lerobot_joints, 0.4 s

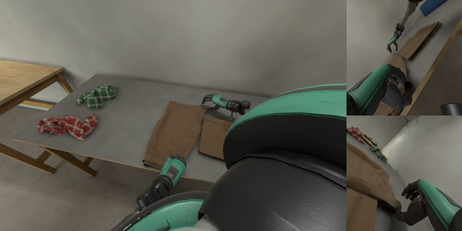R joints -6 35 38 67 109 -59 -95, 423 -573 52, 60 10 -80, 74 31 59, 42, tips 15 19 124, 21 75 125, 4 75 125, -12 76 122, -28 78 109. L joints 22 22 -85 119 -5 -51 24, 202 -168 37, 21 -21 -95, -32 91 -27, 43, tips 15 -18 124, 21 -76 125, 4 -76 125, -13 -77 122, -27 -79 109. Torso joints 319. Base. Head -35 45. Camera 90 -47 574, 54 -40 -74, -57 -82 3
{"right_j1.pos": -6.2, "right_j2.pos": 34.9, "right_j3.pos": 37.8, "right_j4.pos": 66.8, "right_j5.pos": 108.5, "right_j6.pos": -59.1, "right_j7.pos": -95.3, "right_grip.pos": 43, "right_thumb_x.pos": 15.0, "right_thumb_y.pos": 18.6, "right_thumb_z.pos": 124.2, "right_index_x.pos": 21.2, "right_index_y.pos": 75.2, "right_index_z.pos": 125.4, "right_middle_x.pos": 3.8, "right_middle_y.pos": 75.3, "right_middle_z.pos": 125.4, "right_ring_x.pos": -12.4, "right_ring_y.pos": 76.4, "right_ring_z.pos": 121.9, "right_little_x.pos": -27.6, "right_little_y.pos": 78.0, "right_little_z.pos": 109.0, "left_j1.pos": 22.4, "left_j2.pos": 21.6, "left_j3.pos": -85.0, "left_j4.pos": 119.1, "left_j5.pos": -4.8, "left_j6.pos": -51.1, "left_j7.pos": 23.7, "left_grip.pos": 44, "left_thumb_x.pos": 14.7, "left_thumb_y.pos": -18.1, "left_thumb_z.pos": 124.1, "left_index_x.pos": 21.3, "left_index_y.pos": -75.5, "left_index_z.pos": 125.2, "left_middle_x.pos": 4.1, "left_middle_y.pos": -75.9, "left_middle_z.pos": 125.2, "left_ring_x.pos": -12.5, "left_ring_y.pos": -76.9, "left_ring_z.pos": 122.0, "left_little_x.pos": -27.4, "left_little_y.pos": -78.7, "left_little_z.pos": 109.4, "t1.pos": 318.9, "forward.pos": 0.0, "left.pos": 0.0, "turn_left.pos": 0.0, "pan.pos": -35.0, "tilt.pos": 45.0}

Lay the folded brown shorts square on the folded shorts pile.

{"right_j1.pos": -15.9, "right_j2.pos": 36.7, "right_j3.pos": 42.8, "right_j4.pos": 80.2, "right_j5.pos": 105.2, "right_j6.pos": -56.9, "right_j7.pos": -85.6, "right_grip.pos": 45, "right_thumb_x.pos": 15.3, "right_thumb_y.pos": 17.3, "right_thumb_z.pos": 124.2, "right_index_x.pos": 21.2, "right_index_y.pos": 75.8, "right_index_z.pos": 125.4, "right_middle_x.pos": 3.8, "right_middle_y.pos": 75.9, "right_middle_z.pos": 125.3, "right_ring_x.pos": -12.4, "right_ring_y.pos": 77.2, "right_ring_z.pos": 121.9, "right_little_x.pos": -27.6, "right_little_y.pos": 78.7, "right_little_z.pos": 108.9, "left_j1.pos": 27.3, "left_j2.pos": 25.5, "left_j3.pos": -83.6, "left_j4.pos": 125.8, "left_j5.pos": 7.5, "left_j6.pos": -53.4, "left_j7.pos": 23.0, "left_grip.pos": 46, "left_thumb_x.pos": 14.7, "left_thumb_y.pos": -17.3, "left_thumb_z.pos": 123.9, "left_index_x.pos": 21.4, "left_index_y.pos": -76.1, "left_index_z.pos": 124.8, "left_middle_x.pos": 4.2, "left_middle_y.pos": -76.3, "left_middle_z.pos": 124.8, "left_ring_x.pos": -12.5, "left_ring_y.pos": -77.3, "left_ring_z.pos": 122.0, "left_little_x.pos": -27.3, "left_little_y.pos": -79.2, "left_little_z.pos": 109.3, "t1.pos": 319.0, "forward.pos": 0.1, "left.pos": 0.1, "turn_left.pos": 0.0, "pan.pos": -34.9, "tilt.pos": 45.0}
